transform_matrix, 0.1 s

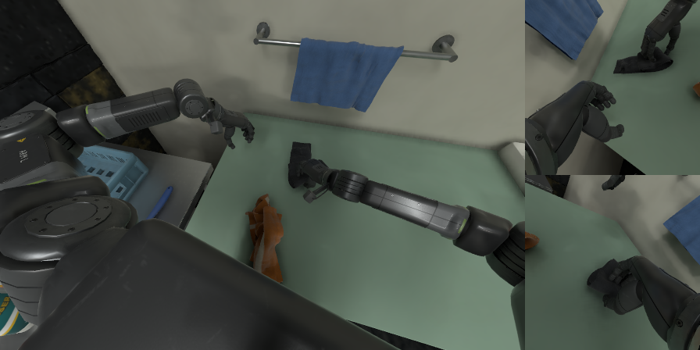R 453 55 19, 14 16 -98, 63 75 22, 33, tips 15 26 123, 21 73 125, 4 75 125, -13 73 121, -28 75 109. L 431 297 132, 0 0 -100, -84 54 0, 46, tips 15 -16 124, 21 -77 125, 4 -77 125, -13 -78 121, -28 -80 109. Base. Head 26 54. Camera 73 33 579, 50 25 -83, 43 -90 -1
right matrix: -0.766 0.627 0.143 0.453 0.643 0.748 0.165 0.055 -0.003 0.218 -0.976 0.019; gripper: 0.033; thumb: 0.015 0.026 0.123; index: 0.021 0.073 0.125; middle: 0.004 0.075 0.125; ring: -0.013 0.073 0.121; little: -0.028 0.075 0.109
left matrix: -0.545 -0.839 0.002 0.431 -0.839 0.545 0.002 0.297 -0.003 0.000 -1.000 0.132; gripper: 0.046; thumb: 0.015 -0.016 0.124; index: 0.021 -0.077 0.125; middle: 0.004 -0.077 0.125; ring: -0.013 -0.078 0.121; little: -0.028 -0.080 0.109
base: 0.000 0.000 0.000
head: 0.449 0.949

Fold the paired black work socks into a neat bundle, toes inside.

right matrix: -0.765 0.627 0.145 0.455 0.644 0.745 0.175 0.057 0.002 0.227 -0.974 0.017; gripper: 0.008; thumb: 0.017 0.042 0.119; index: 0.021 0.062 0.123; middle: 0.004 0.068 0.124; ring: -0.013 0.068 0.121; little: -0.028 0.071 0.109
left matrix: -0.545 -0.839 0.001 0.432 -0.839 0.545 0.002 0.298 -0.002 0.000 -1.000 0.132; ring: -0.013 -0.077 0.122
